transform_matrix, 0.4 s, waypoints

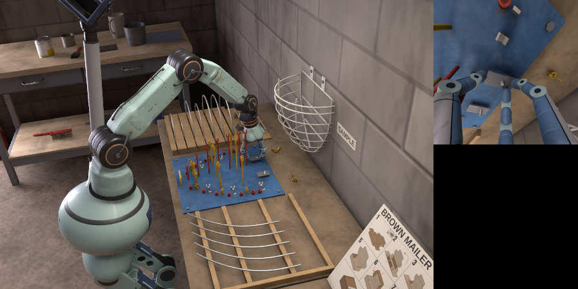R 548 192 842, 18 -7 -98, 98 2 18, 34, tips 0 -45 148, 13 12 150, -10 7 148. Base. Camera 125 -1310 1871, 14 84 -53, 98 -20 -7
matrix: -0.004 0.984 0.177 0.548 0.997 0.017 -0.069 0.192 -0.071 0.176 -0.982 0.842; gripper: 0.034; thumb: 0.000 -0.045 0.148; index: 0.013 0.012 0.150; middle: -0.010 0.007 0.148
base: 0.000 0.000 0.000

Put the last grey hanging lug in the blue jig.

matrix: -0.004 0.984 0.179 0.552 0.998 0.017 -0.068 0.193 -0.070 0.178 -0.981 0.836; gripper: 0.020; thumb: 0.000 -0.038 0.146; index: 0.012 0.009 0.149
